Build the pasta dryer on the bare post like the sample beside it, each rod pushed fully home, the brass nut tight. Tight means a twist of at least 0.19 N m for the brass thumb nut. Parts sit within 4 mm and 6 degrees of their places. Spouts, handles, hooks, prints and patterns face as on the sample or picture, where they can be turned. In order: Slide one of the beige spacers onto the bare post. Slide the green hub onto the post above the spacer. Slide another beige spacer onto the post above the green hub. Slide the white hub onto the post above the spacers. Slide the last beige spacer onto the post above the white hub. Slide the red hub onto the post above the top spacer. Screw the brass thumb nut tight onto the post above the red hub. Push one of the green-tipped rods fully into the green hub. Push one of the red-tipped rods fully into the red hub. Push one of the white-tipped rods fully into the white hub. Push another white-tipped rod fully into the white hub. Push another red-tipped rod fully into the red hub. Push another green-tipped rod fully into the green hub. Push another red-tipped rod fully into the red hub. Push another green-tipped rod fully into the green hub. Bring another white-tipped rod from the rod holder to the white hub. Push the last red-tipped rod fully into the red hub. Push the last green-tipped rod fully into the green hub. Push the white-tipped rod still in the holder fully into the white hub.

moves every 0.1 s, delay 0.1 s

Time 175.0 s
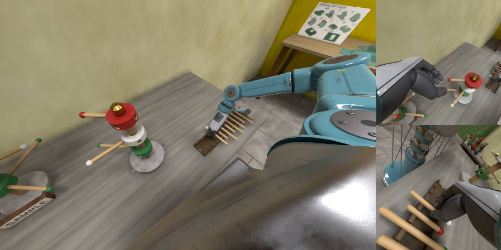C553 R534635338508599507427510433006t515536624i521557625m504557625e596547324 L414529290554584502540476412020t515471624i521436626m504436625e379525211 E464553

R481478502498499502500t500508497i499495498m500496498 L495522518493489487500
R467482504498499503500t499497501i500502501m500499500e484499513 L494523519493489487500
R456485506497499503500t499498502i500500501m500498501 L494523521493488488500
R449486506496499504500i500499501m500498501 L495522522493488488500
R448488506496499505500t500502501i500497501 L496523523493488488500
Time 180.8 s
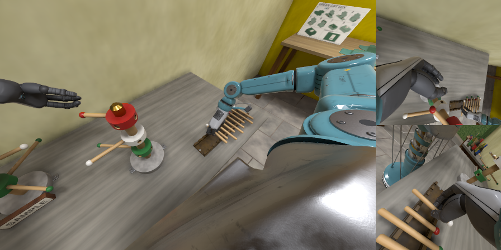C553 R532631338507599507427510432008t515536624i521559625m504559625e597546323 L409566326589531533541413470020t515471624i521436626m504436625e387547232 E464553

R456484506497499504500 L495519519494489489500
R450486505497499505500 L496519516494488489500
R448487505497499505500 L496518514495488488500
R448487505497500504500 L496518511496488488500
R449486505496500504500 L497519509496488488500
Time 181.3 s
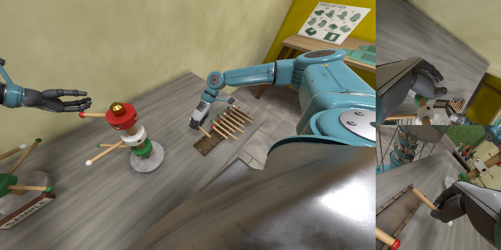C553 R509623340500600502428501431008t515536624i521559625m504558625e584547332 L407576336586515549524404488020t515471624i521436626m504436625e393551240 E464553

R449483504497501504500e463500514 L498517507496488488500
R450481503497502504500e464498512 L500516506497489489500
R451479502497502504500e464498510 L502513505498491491500
R451478501497502503500e463498508 L503509504499494494500
R451477500498502502500e462496506 L502504502499497497500
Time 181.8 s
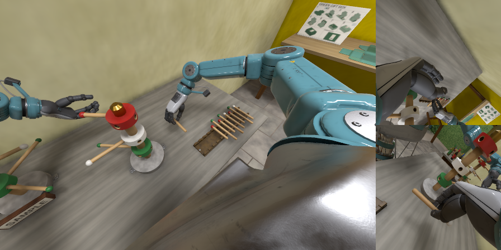C553 R482613342494600495427492432008t515536624i521559625m504558625e564548339 L406584341576502565505400497020t515471624i521436626m504436625e395558239 E464553

R452478498498502502500e461496504
R451479497498501502500e460496501
R450479496498501503500e457496499
R450481494499500502500e457496495
R451482492499499502500e453495493
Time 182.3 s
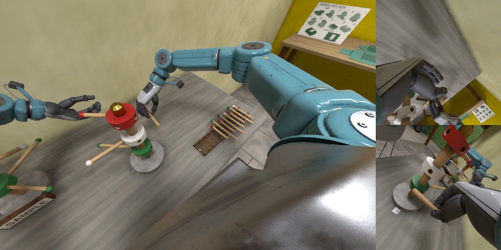C553 R452600340489599490426486435008t515536624i521559625m504558625e536546340 L406585341574500567502400498020t515471624i521436626m504436625e395559239 E464553

R452483490499499502500 L500500500
R457485488500499502500
R470488487500499501500
R483492487500499501500
R493496492t499508498m501496498
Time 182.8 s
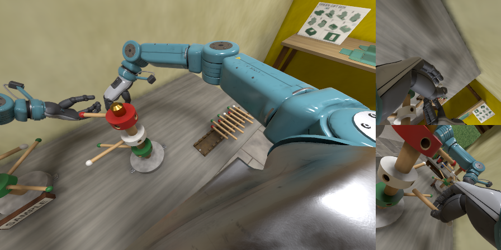C553 R432593334488599488427483433008t515536624i521559625m504558625e519544335 L406585341575500567502400498020t515471624i521436626m504436625e395559239 E464553

hold
hold
hold
hold
hold
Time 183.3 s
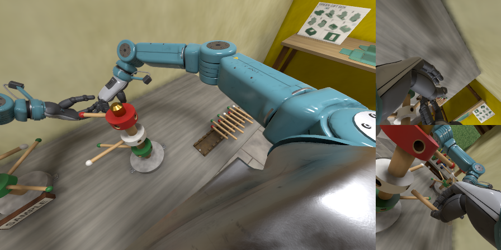C553 R430592332487598489428483433008t515535624i521558625m504558625e518543335 L406585341575500567502400498020t515471624i521436626m504436625e395559239 E464553

hold
R503500497
R505500494 L502500501
R506500494 L511500506
R505500495500499501500 L521501512
R503500497 L524501514e507498509
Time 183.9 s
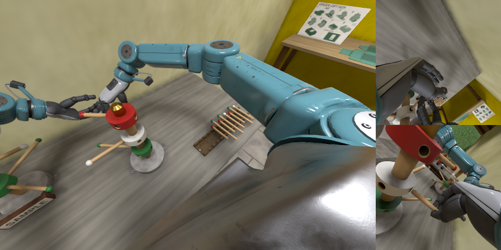C553 R431592330487599489428483433008t514535624i521558625m504558625e521543336 L408585342574500567502400498020t515471624i521436626m504436625e396559240 E464553

R501500499500500500500 L522500512e506498507
L515499504e502501501
L509500497e497503494
L504500494
L504501495
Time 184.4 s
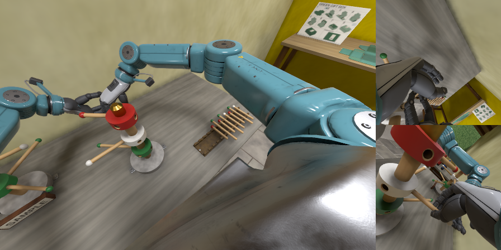C553 R432592330487598489428482433008t514535624i521558625m504558625e522544336 L417585346574500567502400498020t515471624i521436626m504436625e397560242 E464553

L505501496
L506500496
R501499499 L508500495
R501499498 L509500495
R501499499 L508500495
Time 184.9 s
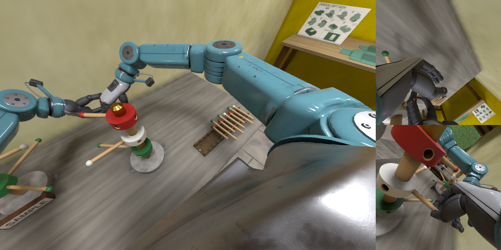C553 R432592329487598488428483433008t515535624i521558625m504558625e522544336 L419585344574500567503400497020t515471624i521436626m505436625e396561238 E464553

Rt500510497
L506501497m497501500
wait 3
Rt500507498i500496499m500497499 Lm497501500
Rt500502500i500499500m500499500
Rt500499500i500501500m500501500
Rt500499500i500501500m500501500 Lm497502499
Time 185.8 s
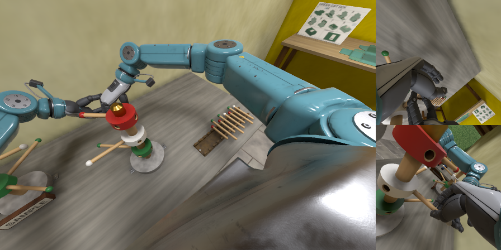C553 R433592329487598488428482433009t516534625i522558625m504558626e523544336 L420585344574500567503400497020t515471624i521436626m505435626e395561237 E464553

Rt499498500i500502500m500502500 Lm497502499
Rt499498500i500503500m500503500
Rt499495500i500506500m500506500
Rt500495500m500506500
Rt500496500i500504500
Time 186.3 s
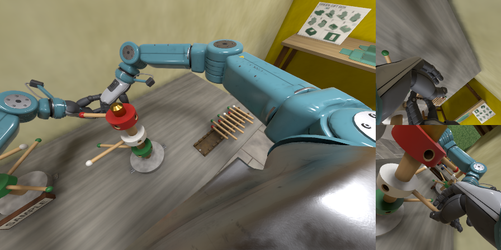C553 R433592329487598489428482433018t515530625i522563625m504563625e523543336 L420585344574500567503400497020t515471624i521436626m504436625e395561237 E464553

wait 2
Lm498500500
hold
R501499498 L506499496
R502498498 L507500495
R504492498e503492502 L511500492
R505486499 L515500489m499500500
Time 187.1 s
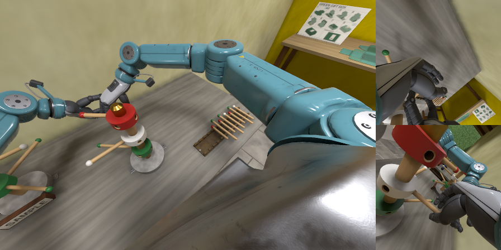C553 R433592329487598489428482433024t515527625i522566625m504566625e523543336 L420585343574500567503400497020t515471624i521436626m504436625e395561237 E464553

R505484499 L516500487499501499500
R505486498 L515501488
R503492498 L512501491m498499501
R502496499
Lm497500500
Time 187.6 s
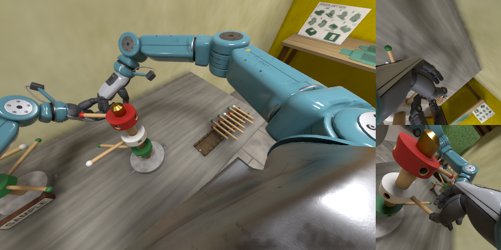C553 R435586328487598489428482433024t515527625i522566625m504566625e526539337 L424585340573500568504400496020t515471624i521436626m505436625e393563233 E464553

hold
hold
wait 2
R502498497 Lm496502499
R503498496
hold
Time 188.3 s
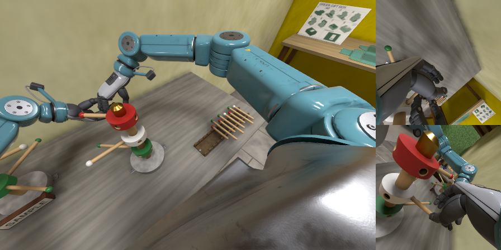C553 R435585328487598488428482433024t515527625i522566625m504566625e526539337 L424585340574500568504400495020t515471624i521436626m505435625e393563232 E464553

hold
hold
R512494503501500500500t500503500i500497500m500497500 L500500502
R523489508502501499500t501508498i499497499m500498499 L489500509m495502500
R531487511503501499500t500502500i500499500m500498500 L485499509
R535490513503501498500t500505499i500498500m500498500e532489506 L484499505m500501500
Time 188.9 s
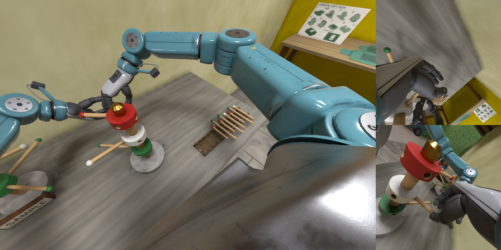C553 R440583330487599490428484433019t515530624i521564625m504565625e530538339 L421585342575500566503400497020t515471624i521436626m502436625e394562237 E464553

R539498512502501498500t501511497i500493499m500496499e537492505 L490501502m502499500
R544506510501501497500t500498500i500500501m500499500e539498503
R547514508501500497500i500502501m500501500e540504501 Lm502499500
R547520506501500497500e541507498
R545524504500500497500e539508496 L499500500
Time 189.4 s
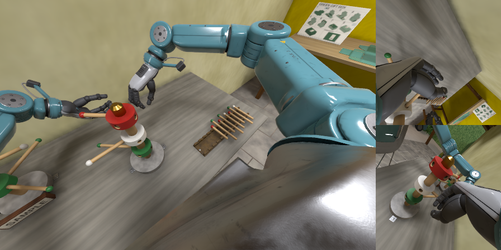C553 R461584336491599495426489433014t515533623i521562625m504562625e550535341 L417585344575500567502400497020t515471624i521436626m503436625e395561239 E464553

R544525503e538508494
R544527502500500497500
R544528502500500497500
R544528502500500497500
R544527502500500497500
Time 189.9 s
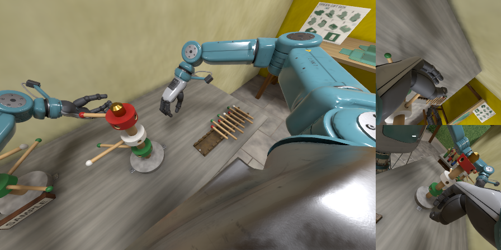C553 R486598338495600495426493434018t515530624i521563626m504563625e571540338 L417585344575500567502400498020t515471624i521436626m504436625e395561239 E464553

R544526502501500497500
R545525503501500497500
R546524503502499497500
R546523504503499496500
R546521504504499496500
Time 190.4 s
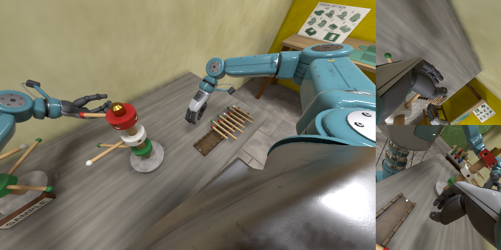C553 R510612340500600497425498433018t515530624i521563626m504563625e587544330 L417585344575500567502400498020t515471624i521436626m504436625e395561239 E464553

R546520504504499496500
R545520504504499496500
R541521505505499497500
R530519504504499498500
R519516502502500498500
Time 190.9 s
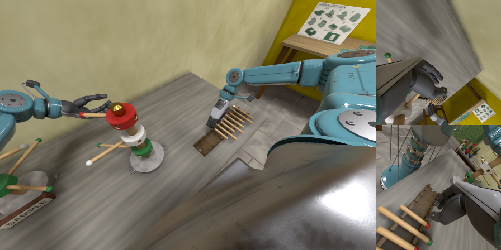C553 R536624343506600506427508432018t515530624i521563626m504563625e600543321 L417585344575500567502400498020t515471624i521436626m504436625e395561239 E464553

R508510501
R502504500
hold
hold
hold
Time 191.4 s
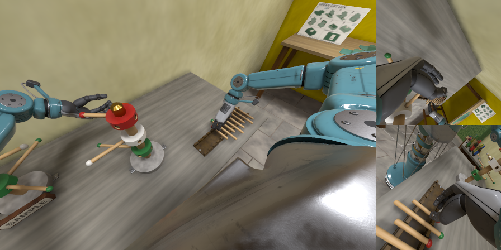C553 R540628343508599507427510433018t515530624i521563626m504563625e600544321 L417585344575500567502400498020t515471624i521436626m504436625e395561239 E464553

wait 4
R498500502
R498501502
hold
hold
R500502500
